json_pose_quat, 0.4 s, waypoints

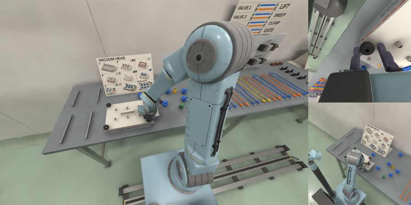R 353 115 80, 0 0 -100, 59 81 0, 39. Base. Camera 17 168 624, 65 -14 -75, -21 -98 0
{"arm": {"position": [0.353, 0.115, 0.080], "rotation": [0.002, -0.309, -0.951, -0.001], "gripper": 0.039}, "base": [0.000, 0.000, 0.000]}

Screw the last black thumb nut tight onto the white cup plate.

{"arm": {"position": [0.356, 0.116, 0.080], "rotation": [0.002, -0.253, -0.967, -0.001], "gripper": 0.021}}
